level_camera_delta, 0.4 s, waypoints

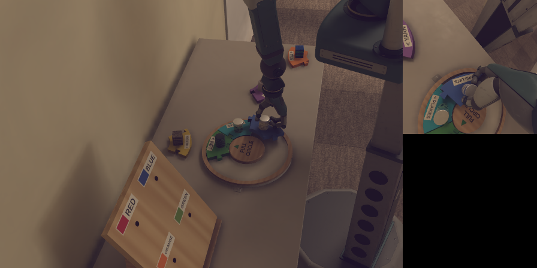R 102 1076 1153, -60 80 10, 78 60 -14, 23, tips 13 33 123, 23 70 96, 4 73 101. Base. Camera 2039, -6 70 72, 100 9 0

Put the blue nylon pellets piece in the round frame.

R500504501500499500485t500512496i500498500m500498500 B500500500
